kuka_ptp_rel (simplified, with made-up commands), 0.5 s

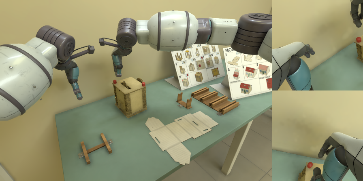R joints 136 16 -93 79 65 -74 79, 920 104 201, 2 14 -99, 99 -15 0, 20, tips 24 30 133, 26 85 135, 9 54 86. L joints 117 54 -65 99 60 -82 46, 851 309 202, 0 0 -100, -100 -9 0, 119, tips 20 32 141, 30 -148 142, 6 -148 143. Torso joints 280. Base. Camera 209 265 517, 81 -30 -51, -37 -93 -6

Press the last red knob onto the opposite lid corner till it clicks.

R: PTP_REL {A1 3.59, A2 5.59, A3 1.23, A4 7.32, A5 2.78, A6 -3.24, A7 0.36}
R: GRIP(28.0)
R: SET_thumb({thumb_x 0.0, thumb_y -1.5, thumb_z -0.5})
R: SET_index({index_x -0.4, index_y 2.0, index_z 0.0})
R: SET_middle({middle_x 0.0, middle_y 0.9, middle_z 3.1})
L: PTP_REL {A1 0.17, A2 0.09, A3 -0.29, A4 -0.18, A5 0.19, A6 0.27, A7 -0.07}
